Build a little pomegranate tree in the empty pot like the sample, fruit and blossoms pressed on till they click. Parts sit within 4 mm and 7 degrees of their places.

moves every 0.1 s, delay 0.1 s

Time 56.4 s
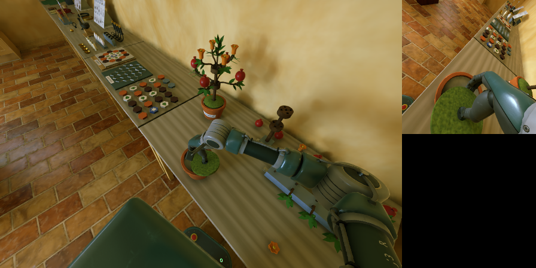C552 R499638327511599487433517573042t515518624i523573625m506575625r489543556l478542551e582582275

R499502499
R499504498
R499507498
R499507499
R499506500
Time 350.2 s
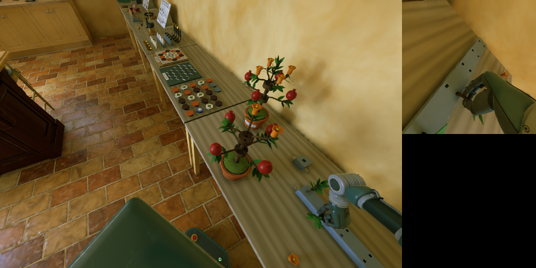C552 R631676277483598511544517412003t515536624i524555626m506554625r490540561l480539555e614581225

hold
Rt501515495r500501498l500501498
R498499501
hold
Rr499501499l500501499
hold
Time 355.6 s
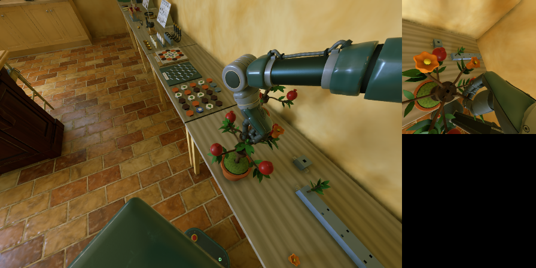C552 R541599323481598493589514457003t515536624i525554626m507554625r490543556l478542551e574517278

R499504500
hold
hold
hold
hold
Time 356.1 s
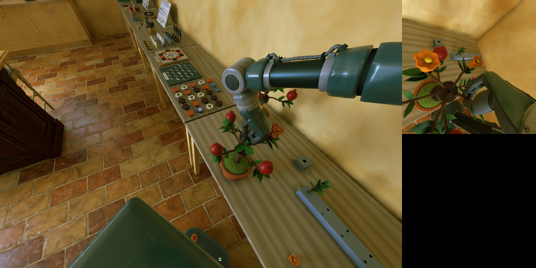C552 R541600324481598493589514457003t515536624i525554626m507554625r490543556l478542551e574518278

hold
R499500499
R499500498
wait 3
R499502499
R499505499
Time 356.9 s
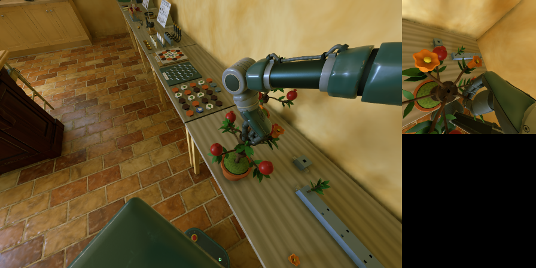C552 R541600323481598493589514457003t515536624i525554626m507554625r490543556l478542551e574518278

R499507499
R498507500e502509503
R498506500
R499505499
hold
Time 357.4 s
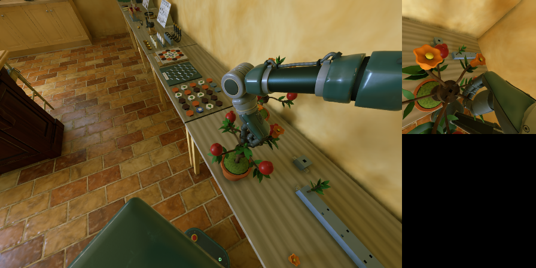C552 R541604323481598493589514457003t515536624i525554626m507554625r490543556l478542551e575521279

hold
hold
Rt502508498i499497499m499496498
Rt499500500i500499500m500499500
Rt500499500i500501500m500501500
Rt500499500i500502500m500502500
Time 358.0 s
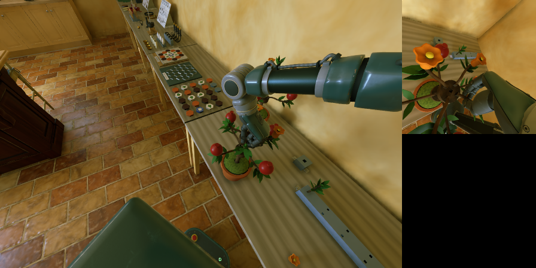C552 R541604323481598493589514457005t515535625i525555626m507555626r490543556l478542551e575521279

Rt500499500i500503500m500502500
Rt500498500i500503500m500503500
Rt500492500i500510500m500509500r500499502l500499503
Rt500494500i499508500r500498506
Rt500497500r500499505l501498506
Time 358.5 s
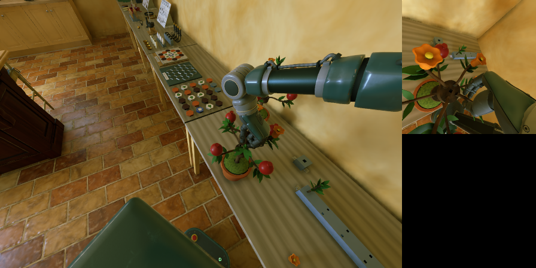C552 R542604323481598493589514457014t515531625i525560626m507560626r490542557l478542551e575521279

Rl500499504
Rr500500502l500500503
Rr500500502l500500502
R499496500i500500499r500500502
R501488500r500500502
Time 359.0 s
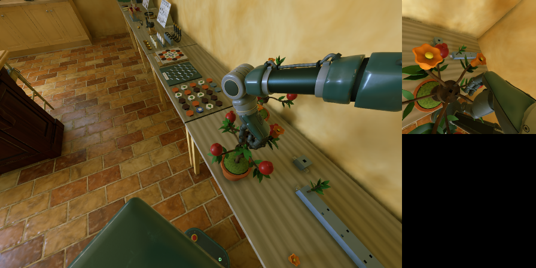C552 R542604323481598493589514457022t515528625i524565626m507565626r490541563l478540557e575521279

R503479501r500500502l501500501
R504472501
R504472501r500499501
R503474502r500499501l500499501
R502483501
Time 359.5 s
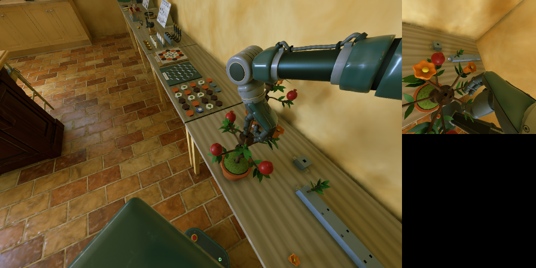C552 R543594324481598493589514457022t515528625i524565625m507565626r490541565l479540559e576516277

R501491500
hold
hold
hold
R500491491t500495499i500505500m500505499
R503483480t500489499i500511500m500511499
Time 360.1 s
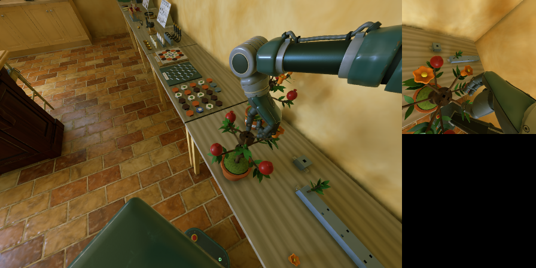C552 R544589324481598493589514457023t515528625i524565625m507566626r490540566l479539560e576514275

R512486465500498499500t500487500i500512501m500512500
R521500455500496499500t500491500i500509500e528488470
R527519452500494498500
R529534455501493497500
R529544459501492497500
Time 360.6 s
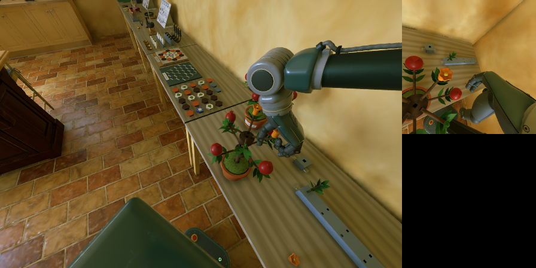C552 R554590306484598493592513462049t515515624i524579625m507578626r490540566l479539560e587509264

R527546461501492497500
R525547461501492497500
R524548460501492496500
R523548460502492496500e527532484
R522548460502492497500e535552476
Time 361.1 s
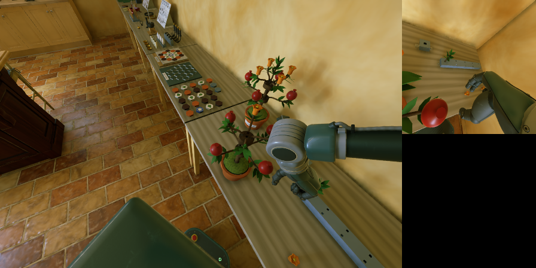C552 R567612288489599493596509475049t515515624i524579625m507578626r490540566l479539560e600518255

R521549460502492497500e539569466
R521550460502492497500e535575456
R519550460503492497500e528571448
R518550460503492497500
R517550460503492497500e511559433
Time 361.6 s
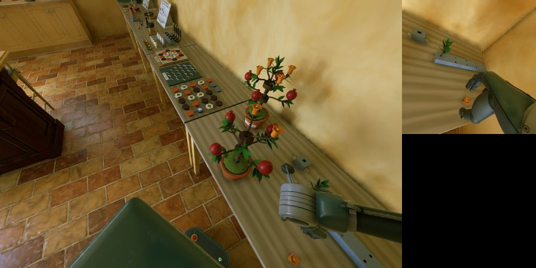C552 R579639266495600496599505490049t515515624i524579625m507578626r490540566l479539560e616549237

R517549461503491497500e504556424
R519550459503493497500e497547420
R519549462503493497500e491531433
R516545468e489523447
R512540476e489519463
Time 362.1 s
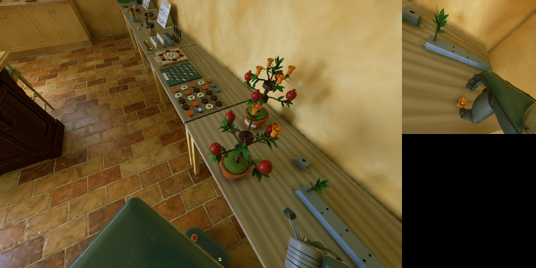C552 R588662248498600499600502502049t515515624i524579625m507578626r490540566l479539560e618573204

R507532487
R503525494
R500513500
R499505500
hold
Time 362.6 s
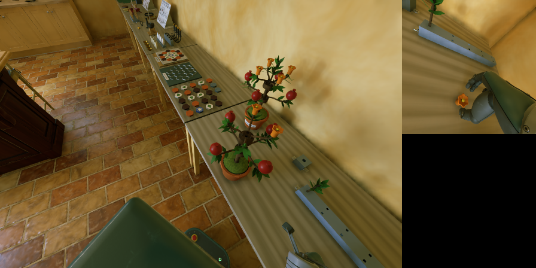C552 R592677241500600500600500503049t515515624i524579625m507578626r490540566l479539560e614580196

hold
hold
R498509499
R498517498
R498521498
R499517499
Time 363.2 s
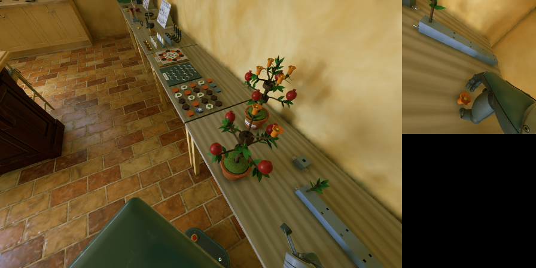C552 R591682241499600500600501503049t515515624i524579625m507578626r490540566l479539560e614582197

R499513500
R499508500500499499500
R499504500
hold
hold
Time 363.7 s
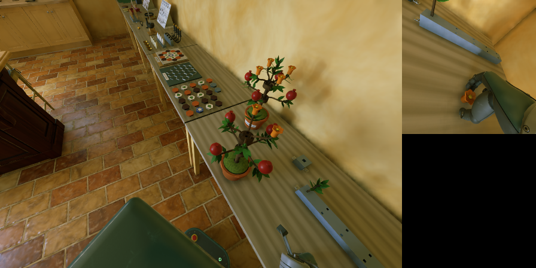C552 R592687241500600500600500504049t515515624i524579625m507578626r490540566l479539560e613586199

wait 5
Rt500506500i500495500m499495499
Rm499495499
Ri500495500m500495500
Rt500504500i500496500m500496500
Ri500496500m500496500
Rt500503500i500496500m500495500
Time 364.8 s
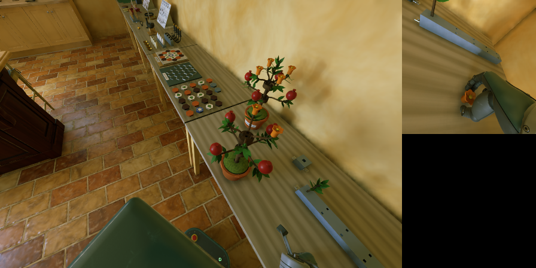C552 R592687241500600500600500504037t515521624i524573625m506572625r490540566l479539560e613586199

Rt500503500i500496500m500496500
Rt500503500i500496500m500496500
Rt500503500i500496500m500496500
Rt500504500i500496500m500496500
Ri500496500m500496500
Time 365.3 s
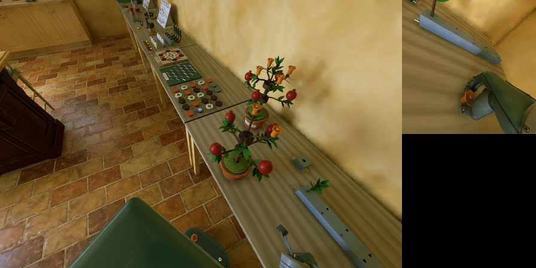C552 R592687241500600500600500504026t515525624i524567625m506566625r490540566l479539560e613586199

Rt500504500i500496500m500496500
Rt500504500i500496500m500496500
Rt500504500i500495500m500496500
Rt499501500i500495500m500498500
Ri499500500m500499500
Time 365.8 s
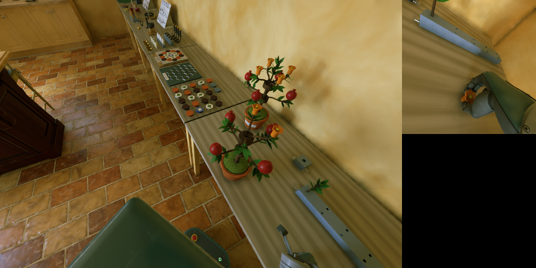C552 R592687241500600500600500504016t516530624i524561625m506560625r490540566l479539560e613586199

Rt500505499i499499499m500498499r500500499l500500499
Rt501511497i499497498m500496498r500500497l501500497
Rt502512496i499495498m500495497
Rt501510497r500500497l501501497
R499499500i499494499m500494498r500500497l501501497
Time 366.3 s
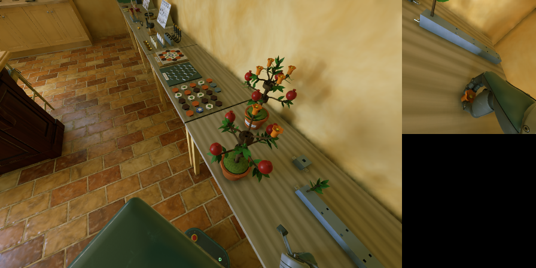C552 R592687241500600500600500504013t515532624i524560625m506560625r490540564l479539558e613586199

R499498500r500500497
R499493500r500500497l500500498
R499485500
R499484500t500508498i499497498m499496498r500501497l500500498
Rt500506499i500498499m499497499l500501498
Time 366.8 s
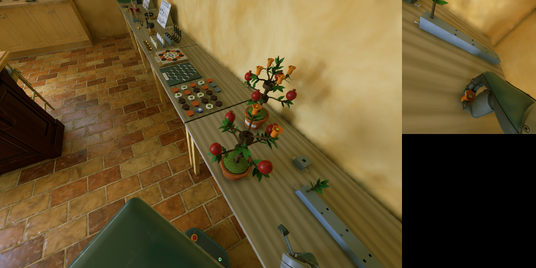C552 R592684241500600500600500504012t516532624i524559625m507558625r490540559l479540554e613584198

R498497500
Rr499501499l500501499
Rt500507498i499496499l500501499
R499498500
R498489504m500496498r500502499
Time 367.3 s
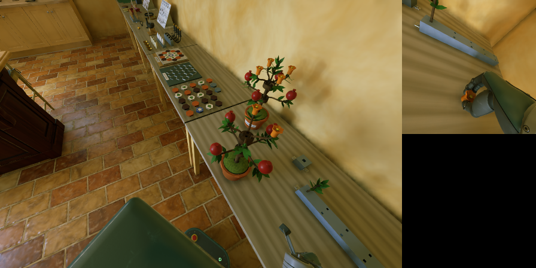C552 R592682241500600500600500504012t515532624i524559625m506559625r490541557l478541551e613583197

R496478510
R493466521
R491458532
R489453539500499500500
R488451541500497500500t501509498i499496499m500495499e506491525
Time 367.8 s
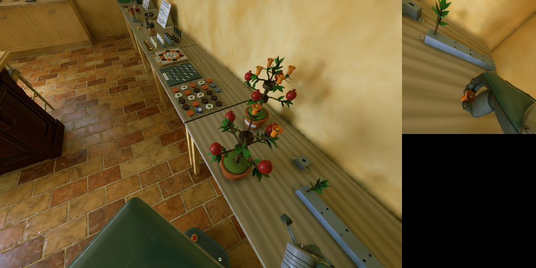C552 R590669249500600500600500504012t515532624i524559625m506559625r490543556l478541551e615581199

R487451541500494499500t501510497m500495498e507489528
R488451541500492499500t501511497i499495499e505488530
R488452540499491499500e504488530
R488452539499491499500t500510497e503486532
R487452539500491499500t500508498e502484533
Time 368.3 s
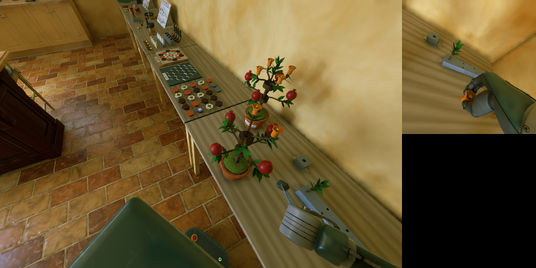C552 R584645269501600500599499514011t515533624i523559625m506558625r490543556l478541551e617576213

R485451539500490499500t500506498i500497498m500496498e500482535
R482451538500490499500i500497499e499472540
R480451537500491499500t500507498m500497499e497453546
R477452536500491499500e493438548
R473452534499491499500e486431545
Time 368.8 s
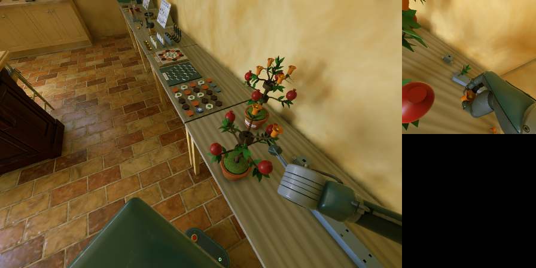C552 R577620288502600499595498530011t515532624i524559625m506558625r490543556l478541551e617563233

R468453529499491499500e479428540
R464454526500491499500e471427535
R460459526500490499500e469442531
R457462529500490499500e464452530
R456467533500491499500e463465530
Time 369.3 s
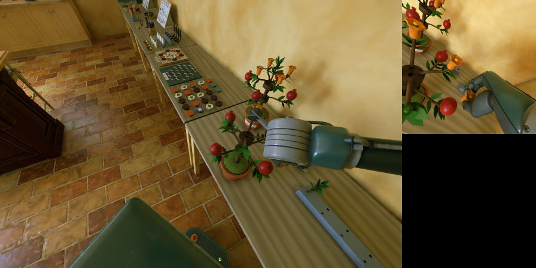C552 R561598303505600499589496545012t515532624i524559625m506558625r490543556l478541551e605528254

R457472538500491499500e464476530
R458479542500491499500
R459482546500491499500
R460486547501491499500
R462489546501493499500t501509498i499496499m500495498e464500527
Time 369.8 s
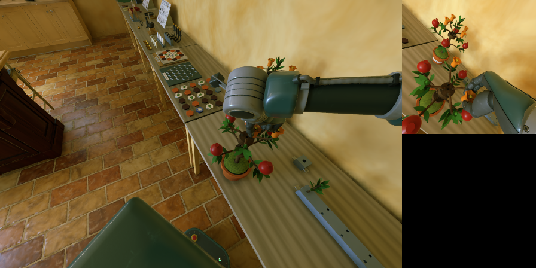C552 R543585320507600499582495558012t515532624i524559625m506559625r490543556l478541551e587517269

R467496540501495500500t501510497i499495498e468507525
R474505532m500494497e477520523
R485514519501499500500e492532518
R494517508e500532512
R499511501t500509498i499496499m500495498e502520506
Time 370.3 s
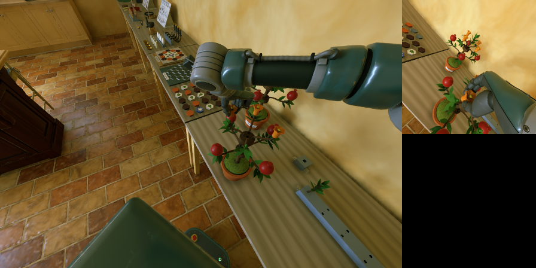C552 R527584341507600500576495565011t515532624i524558625m506558625r490543556l478541551e574524281

Rt500508498i499497499m500496498
R499500498
Rm499496498
hold
hold
